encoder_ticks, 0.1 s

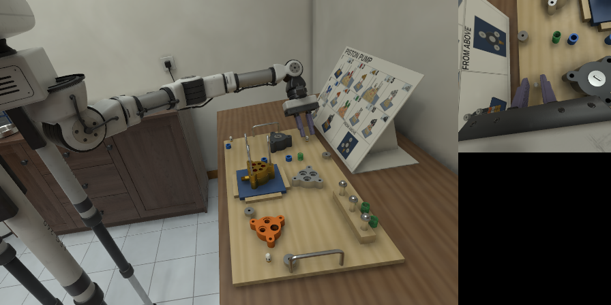R joints -30 83 86 44 63 89 93, 892 -18 52, -14 -54 -83, -97 25 0, 23. Torso joints 601. Base. Camera 377 -665 504, 27 81 -52, 90 -41 -17
1702,2989,3031,2545,2770,3056,3104,23,601,0,0,2048

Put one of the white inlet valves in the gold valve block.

1718,2984,3033,2514,2771,3063,3124,8,601,0,0,2048
